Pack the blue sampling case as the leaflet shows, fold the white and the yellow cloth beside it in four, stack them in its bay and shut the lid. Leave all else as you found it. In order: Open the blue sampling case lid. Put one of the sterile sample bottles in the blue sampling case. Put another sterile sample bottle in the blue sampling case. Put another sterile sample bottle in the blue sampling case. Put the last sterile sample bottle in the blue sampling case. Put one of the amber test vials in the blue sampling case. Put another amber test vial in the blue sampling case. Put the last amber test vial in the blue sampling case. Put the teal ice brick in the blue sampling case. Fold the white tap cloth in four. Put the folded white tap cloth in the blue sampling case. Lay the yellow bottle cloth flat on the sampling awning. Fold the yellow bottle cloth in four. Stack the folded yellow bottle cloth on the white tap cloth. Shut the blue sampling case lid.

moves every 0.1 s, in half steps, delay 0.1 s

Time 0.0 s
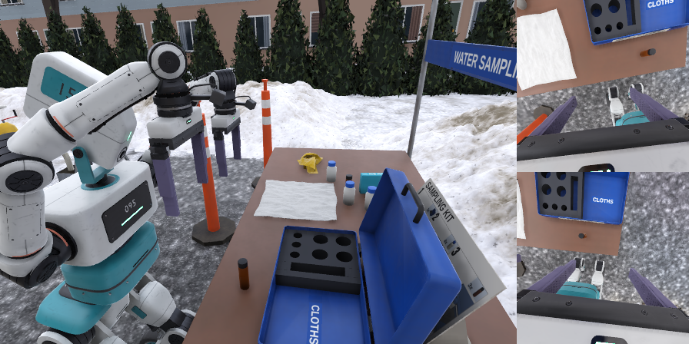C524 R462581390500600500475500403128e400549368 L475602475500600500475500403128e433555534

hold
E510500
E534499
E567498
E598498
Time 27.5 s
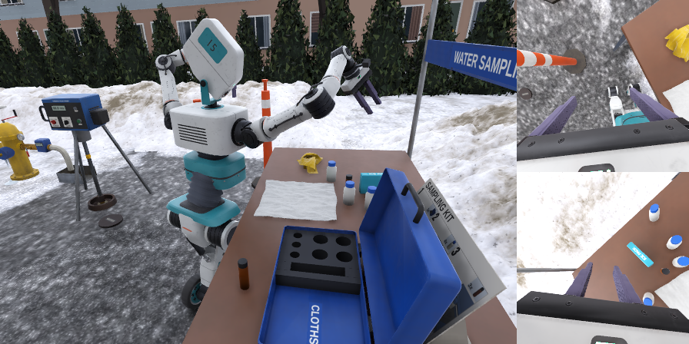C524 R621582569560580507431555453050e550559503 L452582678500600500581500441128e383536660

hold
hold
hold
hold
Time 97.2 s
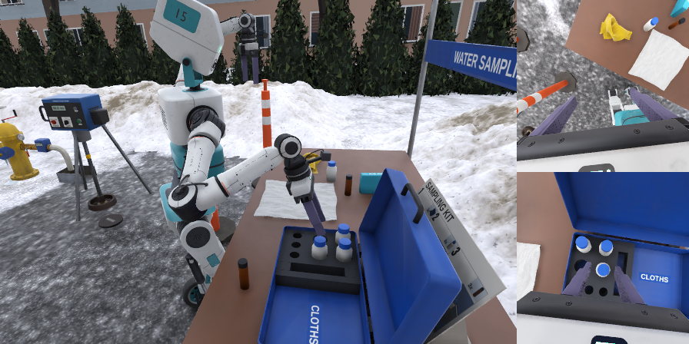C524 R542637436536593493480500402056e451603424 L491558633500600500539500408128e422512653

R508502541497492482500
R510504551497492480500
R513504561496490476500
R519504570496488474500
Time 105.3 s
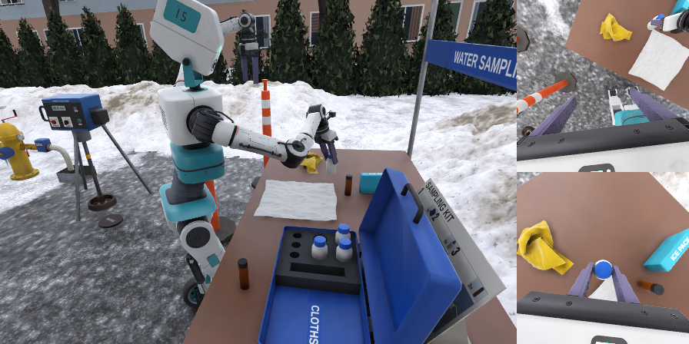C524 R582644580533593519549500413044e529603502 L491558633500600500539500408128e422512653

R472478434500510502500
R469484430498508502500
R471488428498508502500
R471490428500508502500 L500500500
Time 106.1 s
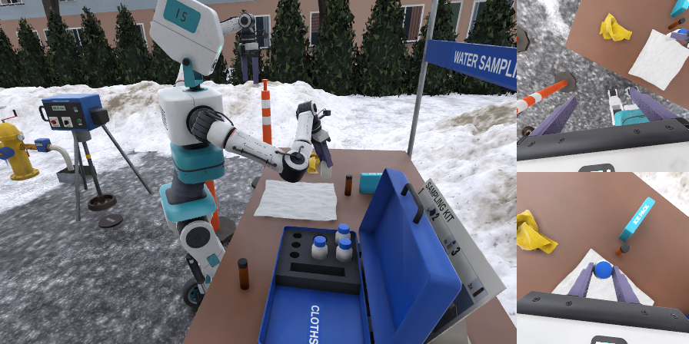C524 R569636550536592514537500407044e525604474 L491558633500600500539500408128e422512653

R480498424500510500500
R478498424500514500500
R480498424498514502500
R480498424498512502500
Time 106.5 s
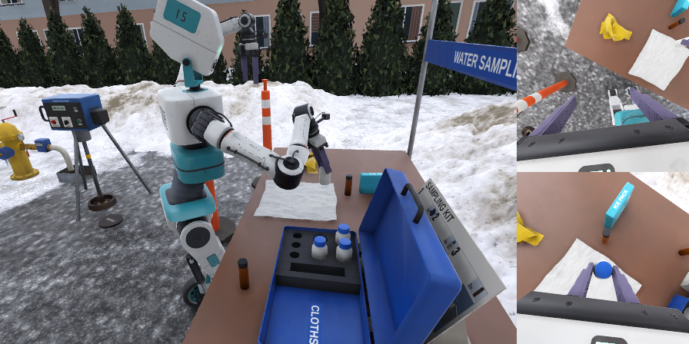C524 R564636533536592512529501404044e519601459 L491558633500600500539500408128e422512653

R480498424500512500500
R480498424500514500500
R480498424500514502500
R481498426498512502500
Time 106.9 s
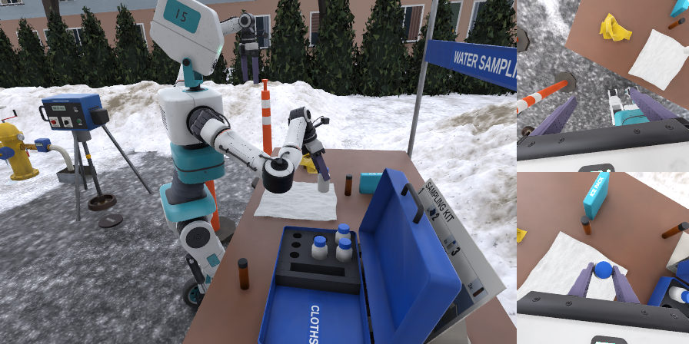C524 R560635516537593508519501402044e510596444 L491558633500600500539500408128e422512653

R482498424498512500500
R482500424500512500500
R480498424500512500500
R480498424500514500500
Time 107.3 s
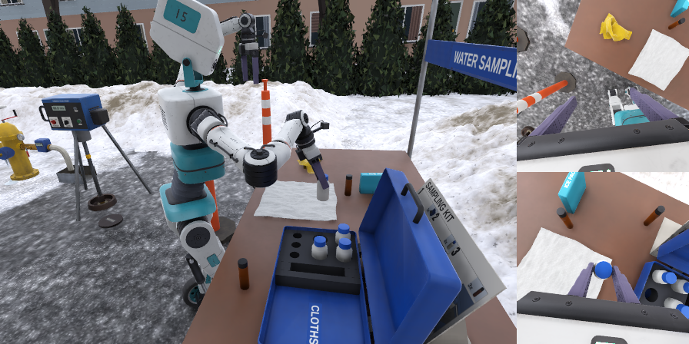C524 R556635499537593504510500400044e498582430 L491558633500600500539500408128e422512653

R480498424500514500500
R480500424500512502500
R480500424500512502500
R482500422500512500500
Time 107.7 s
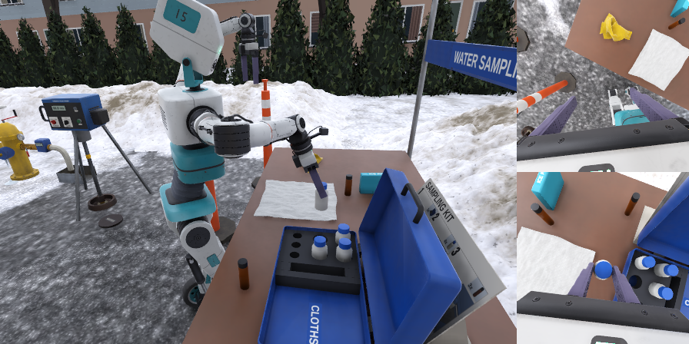C524 R551635482537593500500501400044e482558423 L491558633500600500539500408128e422512653

R484500424498512500500
R488500425498512500500
R492502432500510500500
R491506441500510500500
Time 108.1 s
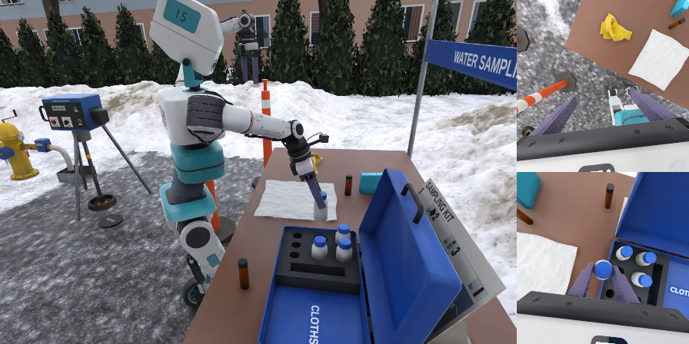C524 R548635466537593497490500400044e468544424 L491558633500600500539500408128e422512653

R492510451498508500500
R494516462498508500500
R494520477
R496520486
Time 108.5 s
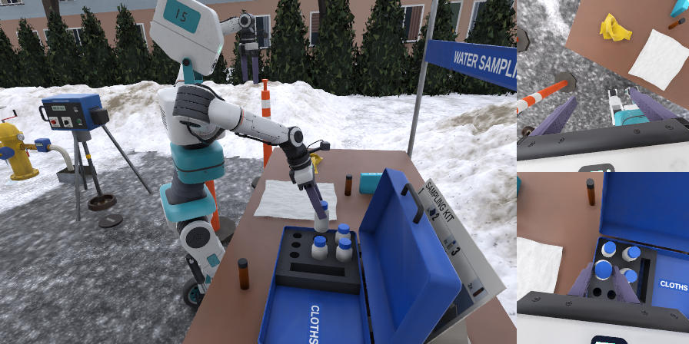C524 R546637455537593494484500401044e463541425 L491558633500600500539500408128e422512653

R497512494500502500500
hold
hold
hold
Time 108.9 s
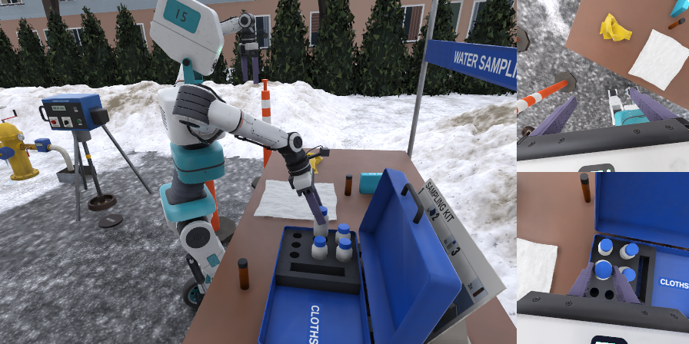C524 R546640453537593494482500402044e464541425 L491558633500600500539500408128e422512653

R500504500
R500508500
R498512500
R498512500
R498510502
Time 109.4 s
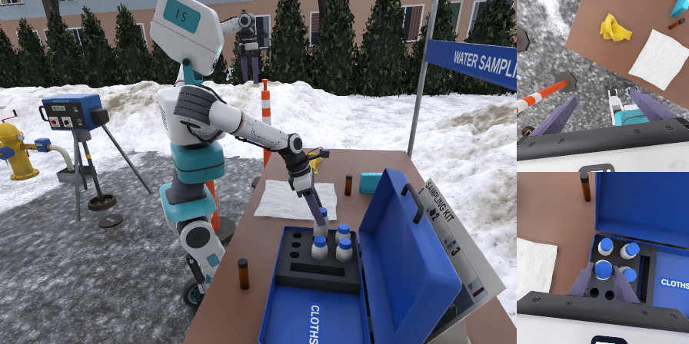C524 R546642453537593494482500402044e464541425 L491558633500600500539500408128e422512653

R500510500
R500512500
R500512500
R500510500
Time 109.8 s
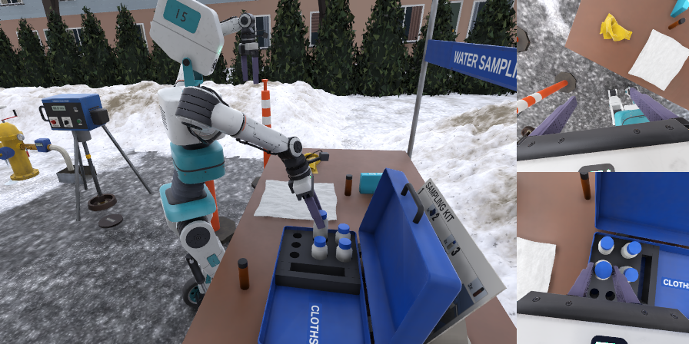C524 R545644453537593494482500402044e465542425 L491558633500600500539500408128e422512653

R500510500
R500512500
R500512500
R500510500
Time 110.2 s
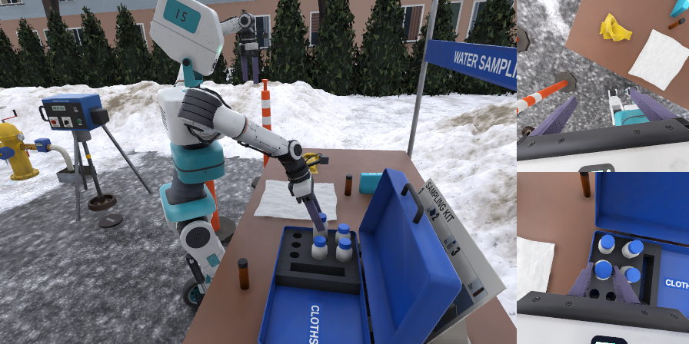C524 R545647453537593494482500402044e467543424 L491558633500600500539500408128e422512653

R500510500
R500510500
R500510500
R500512500
